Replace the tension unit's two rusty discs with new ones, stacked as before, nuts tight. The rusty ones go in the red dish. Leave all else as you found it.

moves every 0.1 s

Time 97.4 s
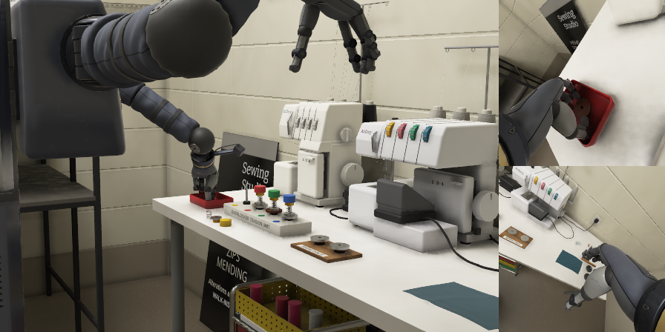C508 R532499511500600500590500544096t515488623i521606624m504606625r487607622l472604602e486491435 L471597715500600500497500400026t515481607i516426608m506455563r490457555l478458551e402505691

L500478500m500501506r500504504l501503503
L501469499t501500500m500500506r500501505l500501504e490485502
Re499499500 L502461495500502500500m500500506r500501503l500500505
L507459488500504500500m500500505r500499505l501501504
L513464478500508500500m500500504l501501504
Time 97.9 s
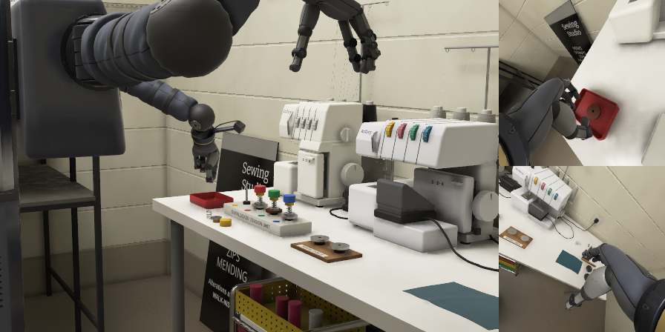C508 R532499511500600500590500544096t515488623i521606624m504606625r487607622l472604602e486491435 L472580713500600500494500400026t516481607i516426608m506456572r490459561l478460557e397497692

L520475468500512500500l501501503
L526488460500515500500r500500502
L529497454500516500500m500500501
L529500452500517500500r500501501
L529500452500518500500r500501501
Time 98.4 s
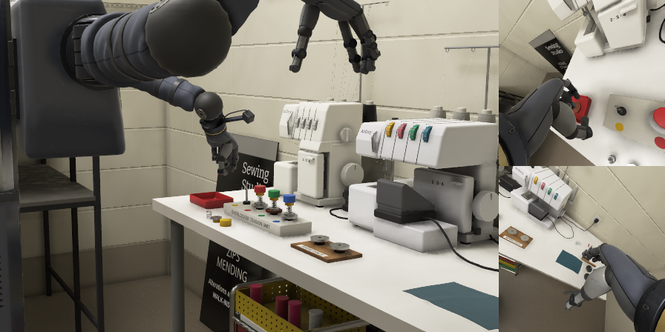C508 R532499511500600500590500543096t515488623i521606624m504606625r487607622l472604602e486491435 L484573694500600500471501404026t516481607i516426608m506456574r490459565l479461559e405497692

L529500452499518500500e530499496
L530500452499517500500e533499494
L530500452500517500500e535499492
L529500452500518500500
L529500452500518500500
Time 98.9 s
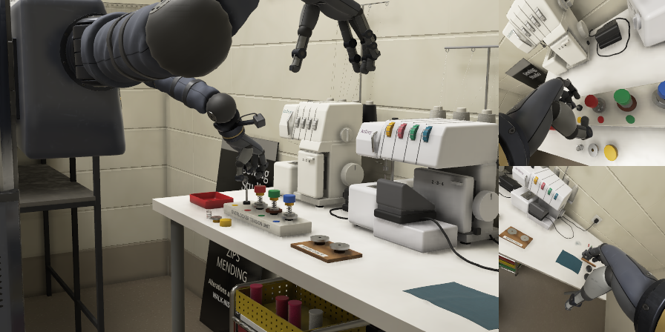C508 R532499511500600500590500543096t515488623i521606624m504606625r487607622l472604602e486491435 L502573665500600500439500421026t516481607i516426608m506456574r490460566l479461559e423497688

L529500452500517500500
L530500452499517500500e534500485
L530500453499517500500e535499482
L529499453500517499500e533500481
L529500452500518499500e532502479
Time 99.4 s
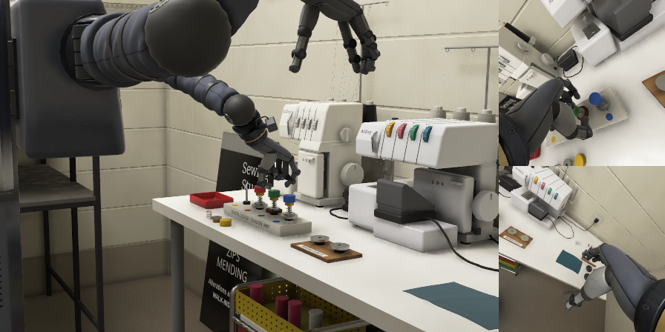C508 R532499511500600500590500543096t515488623i521606624m504606625r487607622l472604602e486491435 L517573642499600500419500442026t516481607i516426608m506456574r490460566l479461559e442498679

L530499452500518500500e532502476
L529500453500517500500e531503474
Re501501500 L529500453499517499500e529502474
L527505455499516499500e527503473
L524513461500514500500e522509475
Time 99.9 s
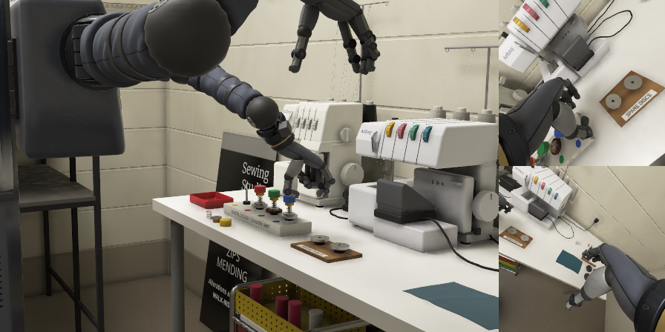C508 R532499511500600500590500543096t515488623i521606624m504606625r487607622l472604602e486492435 L533574616500600500404500472026t516481607i516426608m506456574r490460566l479461559e459499665

L518520471500511500500e517516477
L511527482500507499500e510517484
L505527491499504499500
L501523497
L501514500
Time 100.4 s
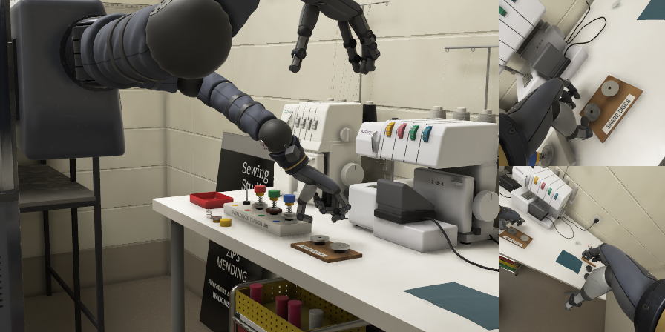C508 R532499511500600500590500544096t515488623i521606624m504606625r487607622l472604602e486492435 L540586605500600500401500486026t516481607i516426608m506456574r490460566l479461559e465507657

L500508500
L500503500
L499501500
hold
hold
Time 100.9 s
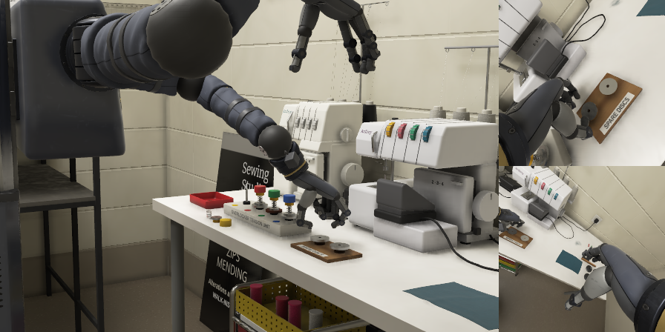C508 R532499511500600500590500544096t515488623i521606624m504606625r487607622l472604602e486492435 L540589605500600500401500486026t516481607i516426608m506456574r490460566l479461559e465509657

L500500500
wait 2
L499503500t500503500i500496500
L499506500
L498510500
L498513499
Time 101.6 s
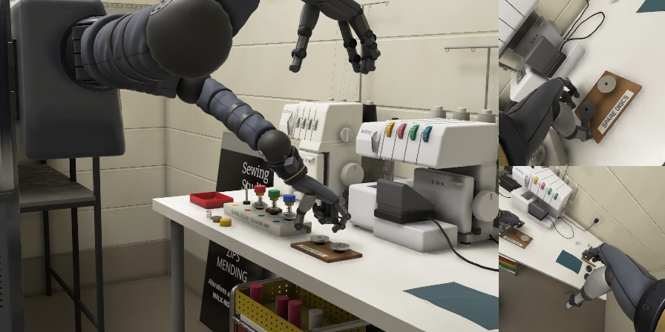C508 R532499511500600500590500544096t515488623i521606624m504606625r487607622l472604602e486492435 L540592605500600500401500486030t516484607i516422607m506456574r490460566l479461559e464511656

L498513499
L499510500
L500506501
L500503500
L500501500
